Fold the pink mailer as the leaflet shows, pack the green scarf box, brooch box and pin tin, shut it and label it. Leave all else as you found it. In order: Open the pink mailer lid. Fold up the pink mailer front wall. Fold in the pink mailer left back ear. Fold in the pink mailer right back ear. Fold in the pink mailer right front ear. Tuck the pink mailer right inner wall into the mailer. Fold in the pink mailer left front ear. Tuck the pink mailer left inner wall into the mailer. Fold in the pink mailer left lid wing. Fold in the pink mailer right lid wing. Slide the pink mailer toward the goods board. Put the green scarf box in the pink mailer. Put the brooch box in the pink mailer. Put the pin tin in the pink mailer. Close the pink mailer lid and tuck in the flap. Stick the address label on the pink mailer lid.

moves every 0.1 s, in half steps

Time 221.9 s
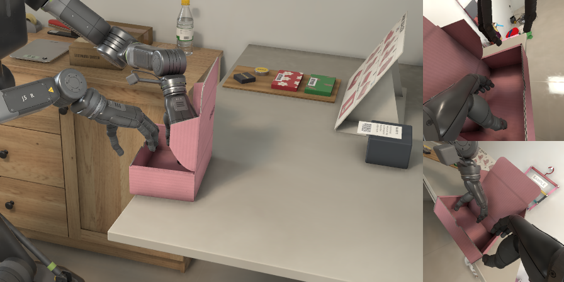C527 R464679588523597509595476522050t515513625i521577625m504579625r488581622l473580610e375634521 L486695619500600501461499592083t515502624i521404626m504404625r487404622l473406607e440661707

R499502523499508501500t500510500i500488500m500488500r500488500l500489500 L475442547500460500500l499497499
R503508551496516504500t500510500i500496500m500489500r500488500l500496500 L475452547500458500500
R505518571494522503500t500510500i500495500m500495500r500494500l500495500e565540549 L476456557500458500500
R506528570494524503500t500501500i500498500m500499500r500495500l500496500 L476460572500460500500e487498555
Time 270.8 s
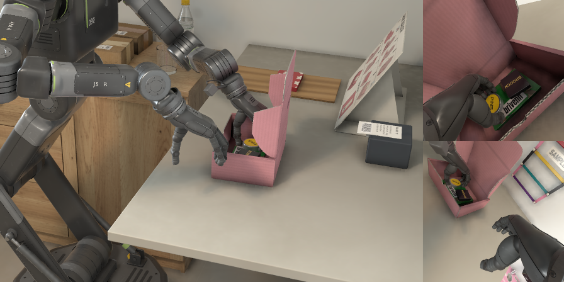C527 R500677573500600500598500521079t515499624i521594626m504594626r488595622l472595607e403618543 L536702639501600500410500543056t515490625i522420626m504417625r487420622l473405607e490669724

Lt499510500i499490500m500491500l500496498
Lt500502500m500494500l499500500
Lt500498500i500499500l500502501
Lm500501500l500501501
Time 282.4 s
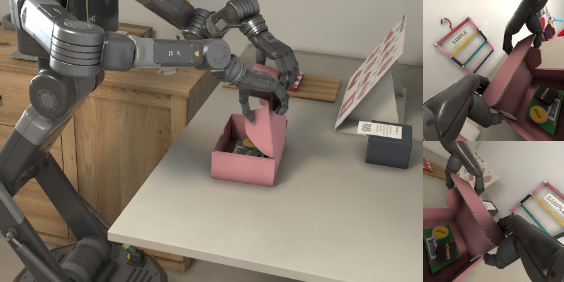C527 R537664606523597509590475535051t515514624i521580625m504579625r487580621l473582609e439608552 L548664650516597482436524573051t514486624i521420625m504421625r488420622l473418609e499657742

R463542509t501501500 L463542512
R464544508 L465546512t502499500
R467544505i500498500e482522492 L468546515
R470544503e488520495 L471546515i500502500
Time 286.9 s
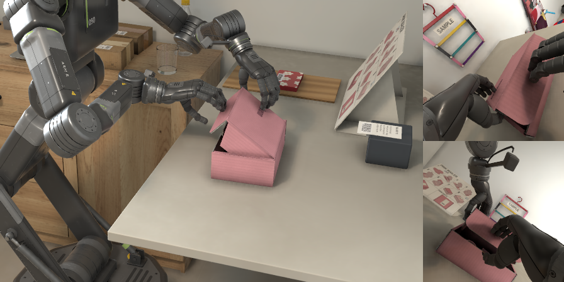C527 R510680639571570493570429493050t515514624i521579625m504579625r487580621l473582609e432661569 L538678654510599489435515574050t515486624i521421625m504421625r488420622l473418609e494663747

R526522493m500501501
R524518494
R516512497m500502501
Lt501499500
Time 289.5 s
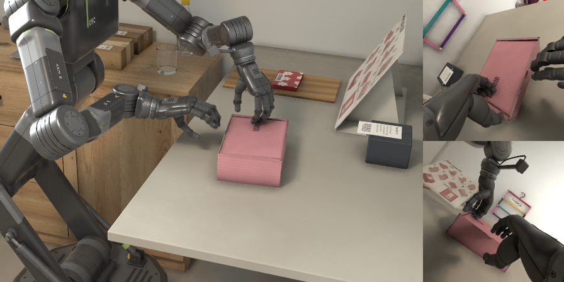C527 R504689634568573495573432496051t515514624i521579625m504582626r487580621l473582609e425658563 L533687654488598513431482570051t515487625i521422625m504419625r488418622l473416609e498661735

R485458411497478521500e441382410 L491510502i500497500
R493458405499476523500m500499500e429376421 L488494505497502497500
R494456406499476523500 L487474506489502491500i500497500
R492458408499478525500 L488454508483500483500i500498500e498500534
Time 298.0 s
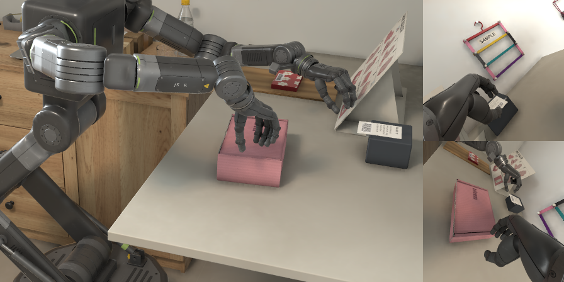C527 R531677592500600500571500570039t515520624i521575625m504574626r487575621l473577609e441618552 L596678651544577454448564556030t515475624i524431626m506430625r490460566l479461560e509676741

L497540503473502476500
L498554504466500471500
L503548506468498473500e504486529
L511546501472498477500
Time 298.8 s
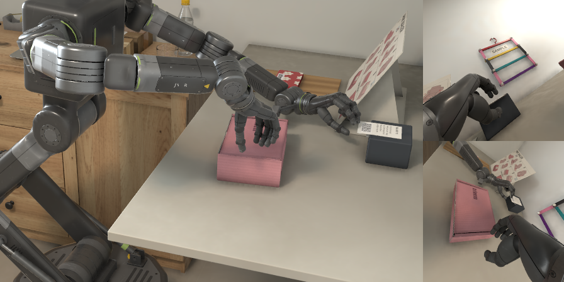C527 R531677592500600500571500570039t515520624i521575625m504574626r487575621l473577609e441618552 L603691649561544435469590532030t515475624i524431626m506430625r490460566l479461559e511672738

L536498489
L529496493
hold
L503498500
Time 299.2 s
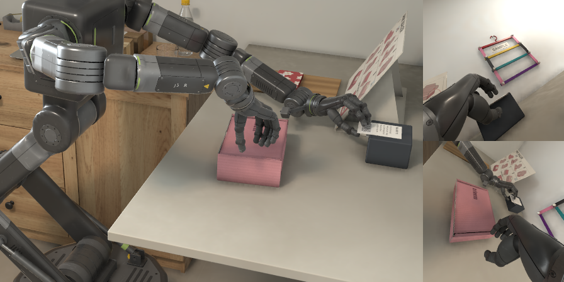C527 R531677592500600500571500570039t515520624i521575625m504574626r487575621l473577609e441618552 L609691647561544435469590532030t515475624i524431626m506430625r490460566l479461559e513668730

hold
hold
Lt500498500i500504500m500503500
Lt500495500i500506500m500505500
Li500506500m500505500
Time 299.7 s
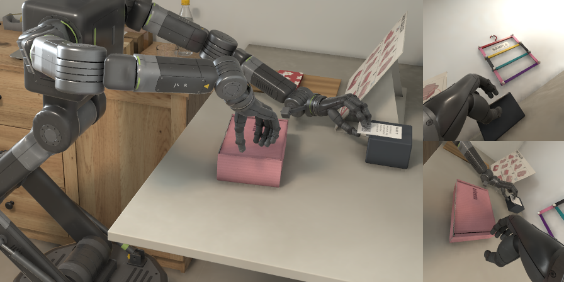C527 R531677592500600500571500570039t515520624i521575625m504574626r487575621l473577609e441618552 L609691647561544435469590532025t515474624i524434626m506433625r490460566l479461559e513668730

Lt500496500i500506500m500505500
Lt500496500i500506500m500505500
Lt500496500i500506500m500505500
Lt500496500i500506500m500505500
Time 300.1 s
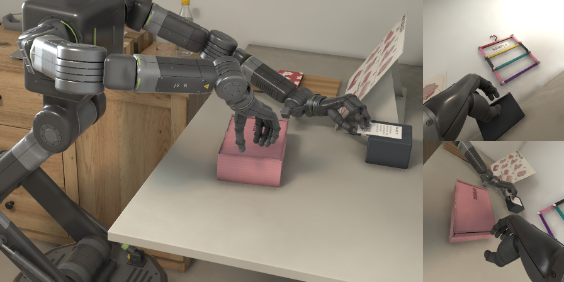C527 R531677592500600500571500570039t515520624i521575625m504574626r487575621l473577609e441618552 L609691647561544435469590532013t515468624i524441626m506439626r490460566l479461559e513668730

Lt500496500i500506500m500505500
Lt500496500i500507500m500506500
Lt500496500i500501499m500506500
Lt500496500m500501500
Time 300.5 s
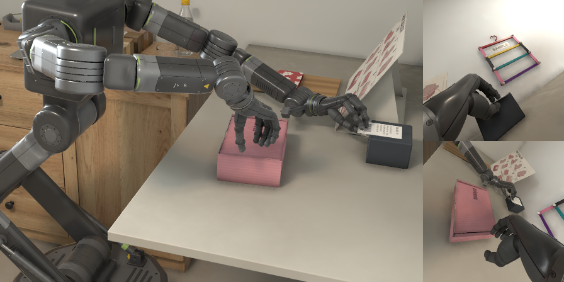C527 R531677592500600500571500570039t515520624i521575625m504574626r487575621l473577609e441618552 L609691647562544435469590532004t515464624i525445627m506444626r490460566l479461559e513668730

Lt500496500m500500499
Lt500495500
Lt500495500
Lt500497499i499503500m500504499
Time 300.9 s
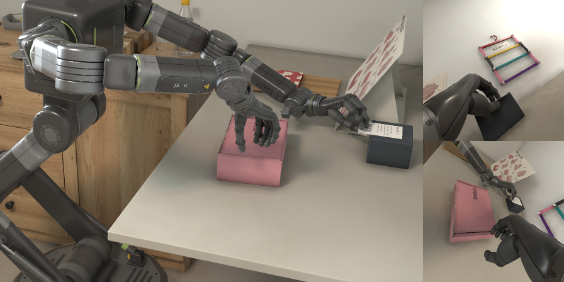C527 R531677592500600500571500570039t515520624i521575625m504574626r487575621l473577609e441618552 L609691647561544435469590532001t515459625i524443626m506443626r490460566l479461559e513668730

Lt500494497i499505498m500507497r500500498l500500498
Lt501491496i498507498m499508497r500500497l501500497
hold
Lr500500497l501499497
Li499505498r500500497
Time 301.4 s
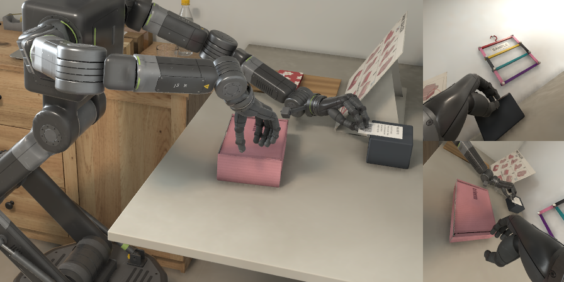C527 R531677592500600500571500570039t515520624i521575625m504574626r487575621l473577609e441618552 L609691647562544435469590532000t515459624i523445625m506444626r490460563l479461556e513668729

Ll500500498
Lr500500497l500500498
L497496503499500499500
L491486505495500494500r500499497l500499498
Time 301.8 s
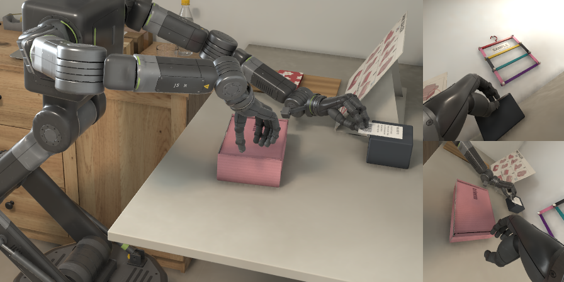C527 R531677592500600500571500570039t515520624i521575625m504574626r487575621l473577609e441618552 L609690647562543434470590531000t515458624i523445625m506445626r490460559l479460554e513668729

L485472508488500489500
L477458510485500486500
L471450513484500485500i499505498r499499498l500499498
L468448512484500485500
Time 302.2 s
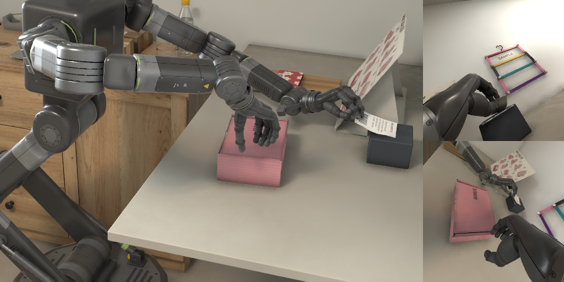C527 R530677592501600500571500570039t515520624i521575625m504574626r487575621l473577609e441618552 L605682649565531431478595522000t515458623i523446625m506446625r490459557l478459552e512671734

L468448512484500485500
L468448512485500486500t501492497r500498499
L471454510487500488500e494506524
L480470507491500492500
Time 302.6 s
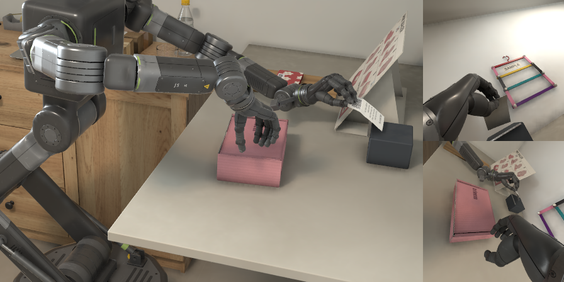C527 R531677592500600500571500570039t515520624i521575625m504574626r487575621l473577609e441618552 L600673650567519429486598514000t515458623i523446625m506446625r490457556l478459551e510674740

L490486504496500496500
hold
hold
hold
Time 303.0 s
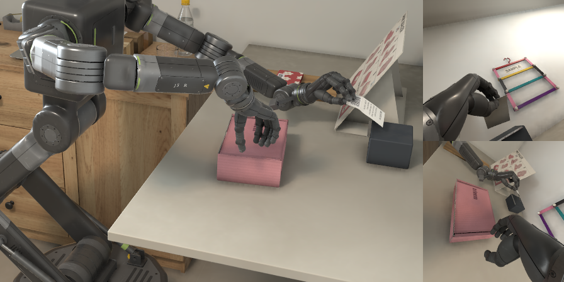C527 R531677592500600500571500570039t515520624i521575625m504574626r487575621l473577609e441618552 L599673650568518429487598513000t515458623i523446625m506446625r490457556l478459551e510674741

R497492503e503512497 L497492500
R497478503e499534493 L497476500e489500488
R497460503e499542493 L496458501499500499500e480492480
R497446500e500536500 L497444503e477480477
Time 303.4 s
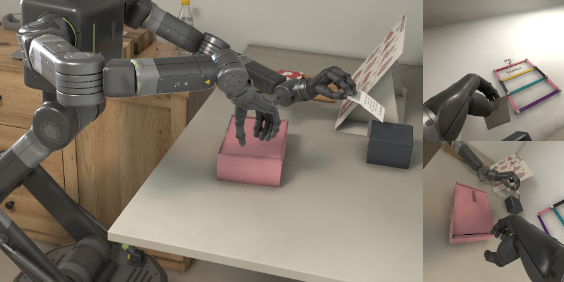C527 R531672592501600500571500570039t515520624i521575625m504574626r487575621l473577609e441623551 L599667650568517429488598512000t515458623i523446625m506447625r490457556l478459551e508674739

R497438500e505524506 L497438503e483466481
R499444501e507514510 L497446503e487464482
R500452503e508504512 L500454503e487462482
R500458503e506500513 L499460501e488460481
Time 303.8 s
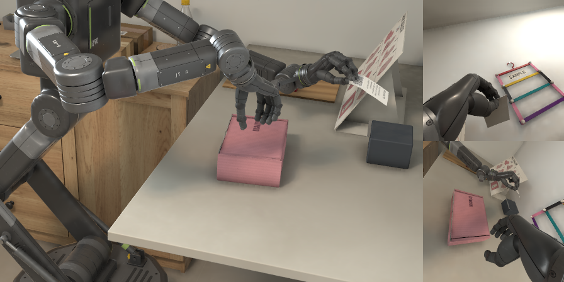C527 R530662592500600500571500570039t515520624i521575625m504574626r487575621l473577609e441626552 L599657650568517429488599512000t515458623i523446625m506446625r490457556l478459551e505667736

R500460503e508504515 L500460503e488460481
R499468501e508510517 L499468501e488464478
Re509522516 L499486501e491482481
Le495496488
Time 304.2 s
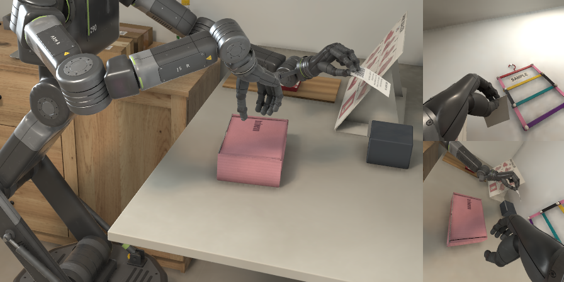C527 R530657592500600500571499570039t515520624i521575625m504574626r487575621l473577609e442627555 L599652650568517428488599512000t515458623i523446625m506446625r490457556l478459551e502660733

L499502501501500501500
R500494503
hold
hold
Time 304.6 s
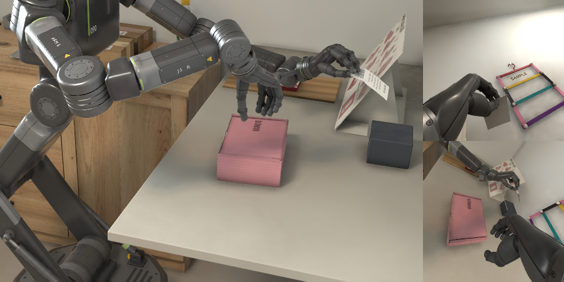C527 R531657592500600500571500570039t515520624i521575625m504574626r487575621l473577609e443629555 L599653650568518429487598513000t515458623i523446625m506446625r490457556l478459551e502661733

hold
Le508486506
Le515476511
Le516472512
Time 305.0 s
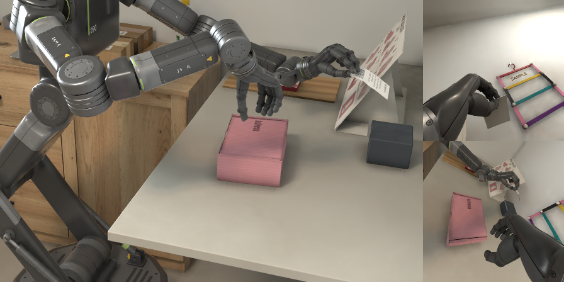C527 R531657592500600500571500570039t515520624i521575625m504574626r487575621l473577609e443629555 L599653650568518429487598513000t515458623i523446625m506446625r490457556l478459551e503659734

Le515474511
Le516472509
Le516470509
Le517468507
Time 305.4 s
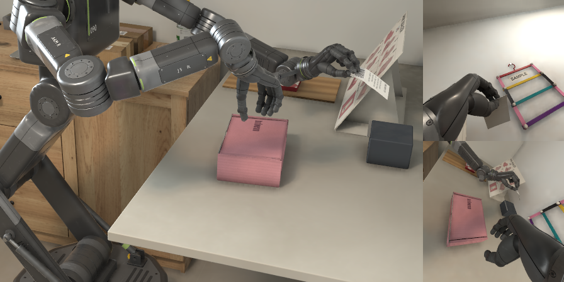C527 R531657592500600500571500570039t515520624i521575625m504574626r487575621l473577609e443629555 L599653650568518429487598513000t515458623i523446625m506447625r490457556l478459551e506653736

L492498500e512476508
L468504491e495506515
L440512481500498500500e479536524
L416520476e466556528
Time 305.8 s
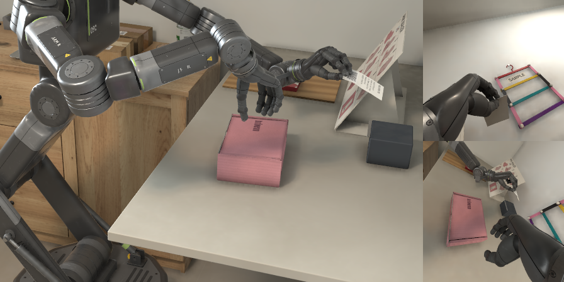C527 R531657592500600500571500570039t515520624i521575625m504574626r487575621l473577609e443629555 L592655648568518429487598513000t515458623i523446625m506446625r490457556l478459551e506654740

L404520471499496499500e458562522
L398522467499496499500e454564514
L400522466499496499500
L400524466500496500500
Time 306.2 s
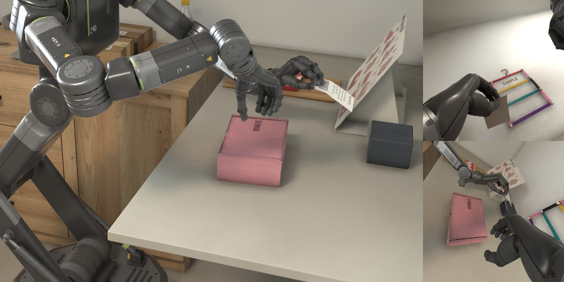C527 R530657592500600500571500570039t515520624i521575625m504574626r487575621l473577609e443629555 L573659641570517431487598512000t515458623i523446625m506446625r490457556l478459551e497666743

L400522466
L399522465500498500500
L400522466499496499500e448546487
L398524467e446544484
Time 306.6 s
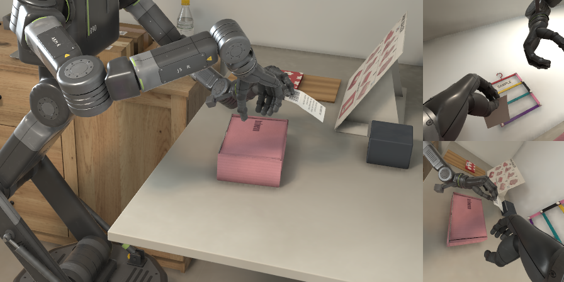C527 R531657592500600500571500570039t515520624i521575625m504574626r487575621l473577609e443629555 L556664635571518432487598512000t515458623i523446625m506446625r490457556l478459551e486678741

L401524468499496499500e444542483
L401524468e442542480
L404524468500496500500t500493498m500505498e446536479
L415528474e451528482
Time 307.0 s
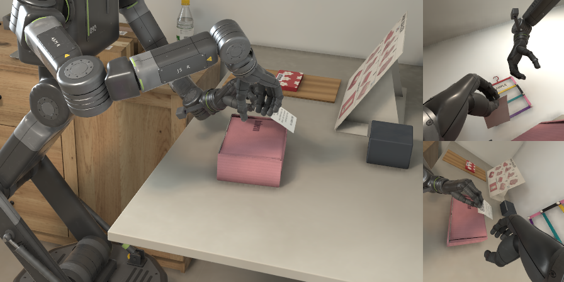C527 R531657592500600500571500570039t515520624i521575625m504574626r487575621l473577609e443629555 L537669628573517434487599511000t515458623i523446625m506447625r490457556l478459551e475686738

L433534479
L461538492501500501500
L480540499504500504500
L490536504509500510500
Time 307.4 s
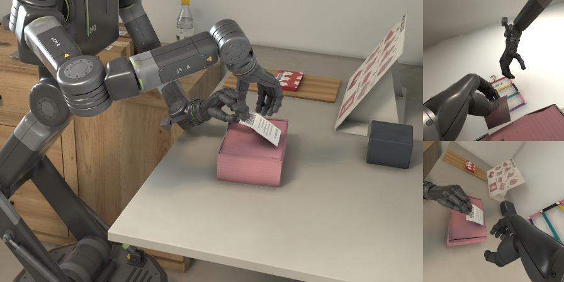C527 R531657592500600500571500570039t515520624i521575625m504574626r487575621l473577609e443629555 L527677625573520435485598513000t514458624i523446625m506447625r490457556l478459551e469689736

L489534502515500516500e477510507
L486530505520500522500e471512510
L486526505523500525500e468512507
L488512505515500516500e476508503
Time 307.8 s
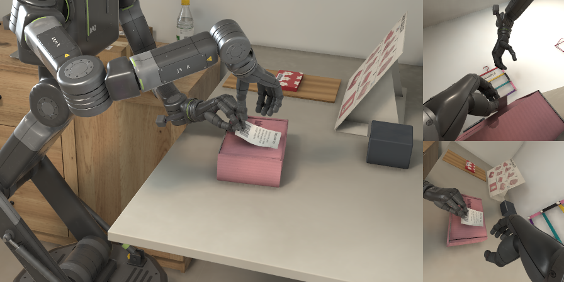C527 R531657592500600500571500570039t515520624i521575625m504574626r487575621l473577609e443629555 L525684626569539439471592525000t514458624i523446625m506447625r490457556l478459551e464691737

Le489504499
hold
hold
hold
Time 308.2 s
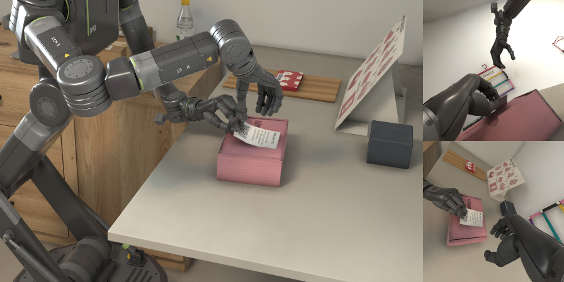C527 R531657592500600500571500570039t515520624i521575625m504574626r487575621l473577609e443629555 L525684626569540440470592526000t514458624i523446625m506447625r490457556l478459551e462691737

L499498501
R500502508499500501500
R504516523497498505500
R512532543497498511500 L500498503
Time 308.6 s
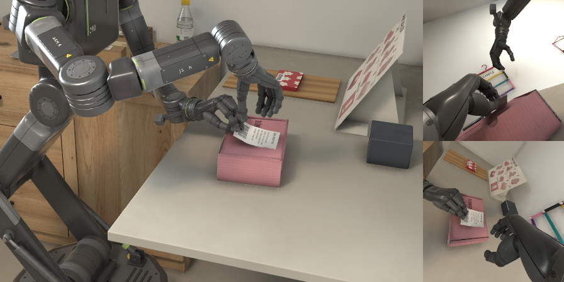C527 R531659594498600499570502571039t515520624i521575625m504574626r487575621l473577609e444629556 L524684626569540439470592526000t514458624i523446625m506447625r490457556l478459551e462691737

R518546559493498517500
R522556569492498518500
R521560575492496518500
R520560573493496519500
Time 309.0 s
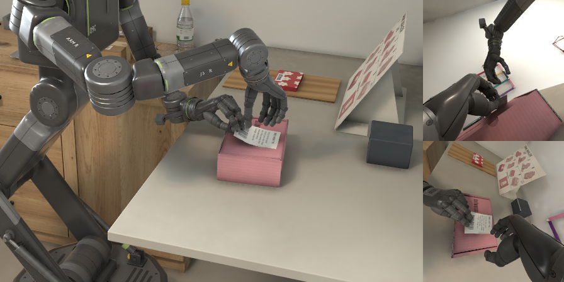C527 R535671607486599494568514572039t515520624i521575625m504574626r487575621l473577609e454632564 L525685626569540440470592526000t514458624i523446625m506447625r490457556l478459551e462691737

R519558569492498518500
R516556563494498514500
R507550550497498508500
R501546537
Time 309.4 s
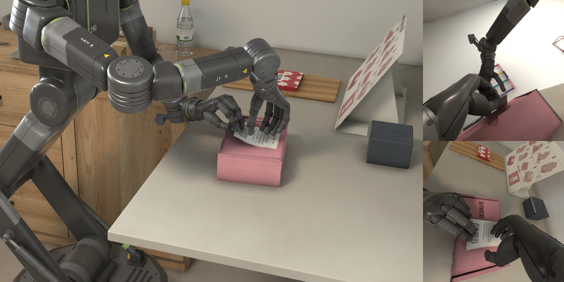C527 R537682618477597491565522572039t515520624i521575625m504574626r487575621l473577609e463635574 L525685626569540439470592526000t514458624i523446625m506447625r490457556l478459551e462691737

R499536520
R499528511499500499500
R498522504
R499520501 Lt501491497
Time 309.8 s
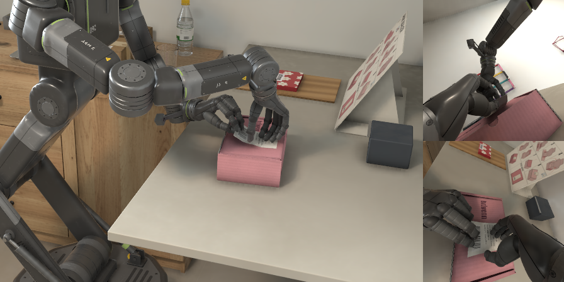C527 R537686620478597491566522572037t515520624i521572624m504573625r487575621l473577609e463638576 L525685626569540440470592526000t515459624i523445625m506449624r490457556l478459551e462691737

R497516500i500502501m500501500
hold
Ri500504502m500504501
Ri500505502r500501501
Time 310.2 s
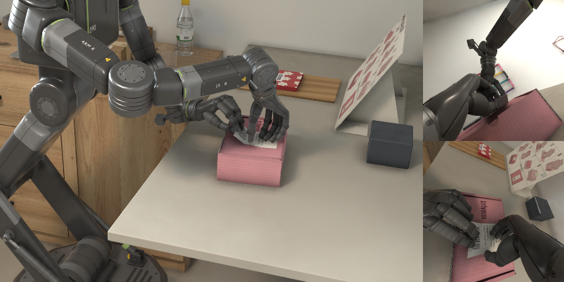C527 R538687620478597491566521572036t515520624i521571625m504572624r487574621l473577609e463638576 L525685626569540440470592526000t515459624i523445625m506449624r490457556l478459551e462691737

Ri500506502m500505502 Li499506498m500501499
Ri500507501m499505502 Lt500495498i500503499
Ri500508501m499505502 Lt500501500i500500499m500499500
Ri500509501m499506502 Li500499500
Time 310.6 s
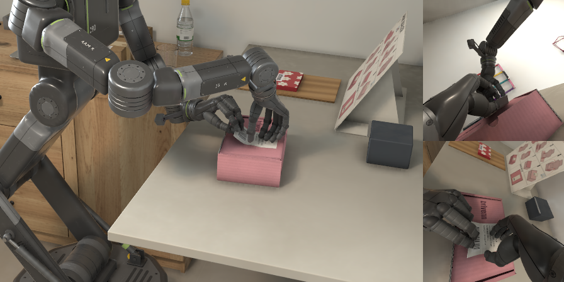C527 R538687620479597491566521572037t515520624i521571625m504573625r487574622l473577609e463638575 L525685626569540439470592526000t514461625i524445625m506449624r490457556l478459551e462691737

Lt500501500i500498500m500498500
R497514497i500509501m500506502r500501500 Lt501501499i500497500m500497500
Ri500509500m500507502 Lt501502499i500496500m500496500
Rr500501500 Lt501506499i500493500m500491501r500501502l500501501
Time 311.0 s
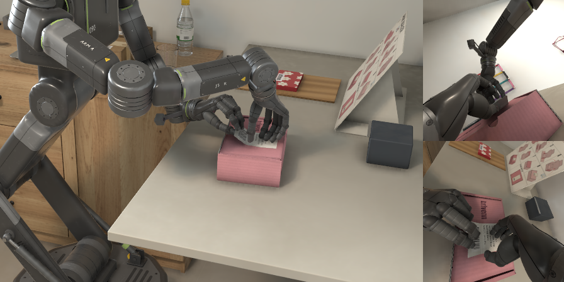C527 R538687620479597491566521572038t515520624i521574625m504573625r487575622l473577609e463638575 L524684626569540439470592526007t514465624i524441625m506446624r490457556l478459551e462691737

Lt501506499i500496500r500502506l500502505
Lm500494501r500502505l500501504
Rm499508503 Lr500501507l500500505
Lr500501505l501501504
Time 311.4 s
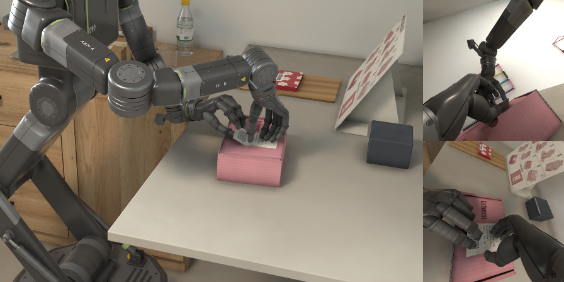C527 R538687620479597491566521572039t515520624i521576625m504573624r488575621l473577609e463638576 L524684626569540439470592526019t515472624i524438625m506438625r490459563l478460556e462691737

Li500500501r500501504l501501504
Ri500505501m499509503 Lt500498500r500500502
Lt500497500r500500501
L500500503501500501500
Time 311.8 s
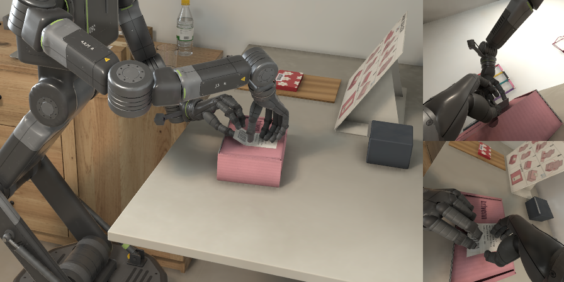C527 R537687620479597491566521572039t515520624i521576625m504573625r487575622l473577609e463638575 L524684626569540439470592526018t515471624i524438626m506438625r490460566l479461559e462691737

Ri500504501m499510503 Lt500497500
Lt500497500
L497498503t500497500
Ri501503500m499510503 L481494503501500501500
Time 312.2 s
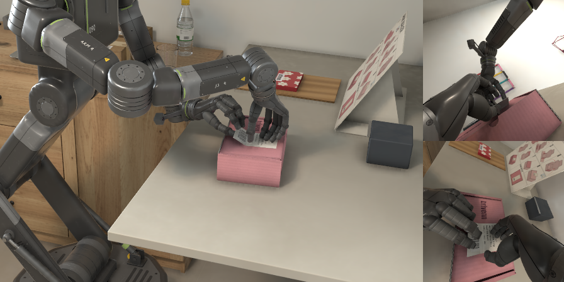C527 R537687620479597491566521572040t515520624i521576626m504573625r487575622l473577609e463638575 L524684626569541440470591527016t515469625i524438626m506438625r490460566l479461559e462692737

Rr500499500 L461490508503500503500
Rm499511503 L442484517507500507500t501496499
L440484535509494510500t501498499
L473486559509484513500t500501500
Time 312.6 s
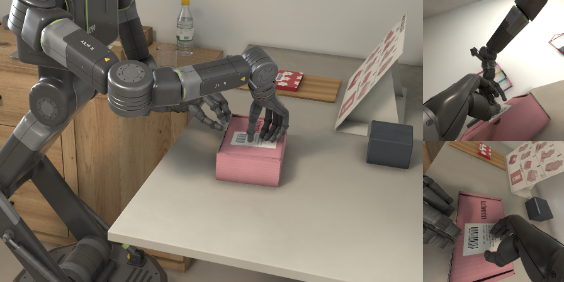C527 R537687620479597491566521572040t515520624i521576625m504574625r487575622l473577609e463638575 L514682631568547443464588530014t515467624i524438626m506438625r490460566l479461559e455693740

Ri500502501m499512504 L508488584508476512500
Ri500501501 L530488599508472512500
Rm500512504 L534488598507472510500
Ri500501500 L541494584507474510500
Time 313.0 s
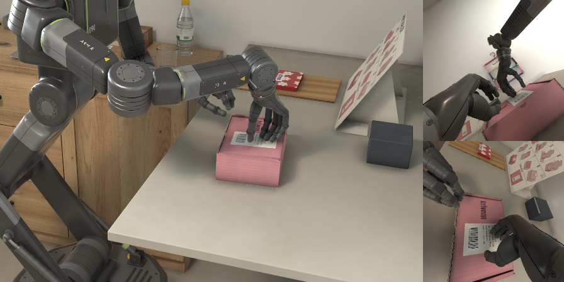C527 R538686620479597491566521572040t515520624i521576626m504573625r487574622l473577609e463638575 L518680647572554456454584527015t515468624i524438626m506438625r490460566l479461559e451693750

Ri500501500 L546502563504480507500
Ri500500499 L549514534503488503500
Rm500513503 L546524510
L530528497
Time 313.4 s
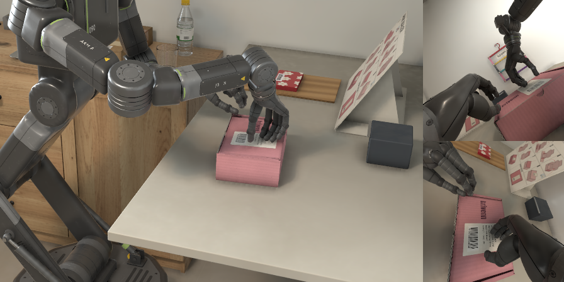C527 R538686620479597491566521572039t515520624i521576625m504573625r487574622l473577609e463638575 L527683656574557465449582524015t515468624i524438626m506438625r490460566l479461559e453692753

Ri500499500m500514503 L513528496
L501530499
L500528500
Ri500499500m499515503 L500522500
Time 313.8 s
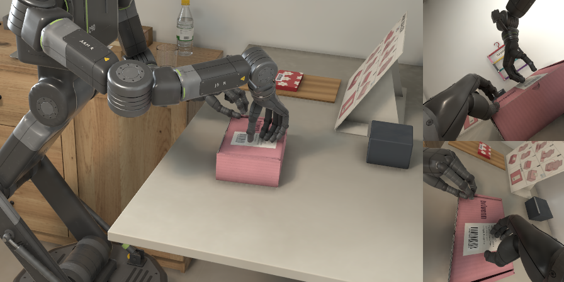C527 R537686620479597491566521572040t515520624i521575625m504574625r487574622l473577609e463638575 L527687656575556464449583524008t515461623i524438626m506438625r490460566l479461559e452692752

Lt501507501
L506514497501500501500t501511502
Rm500514504 Lt501514503
Lt501516504
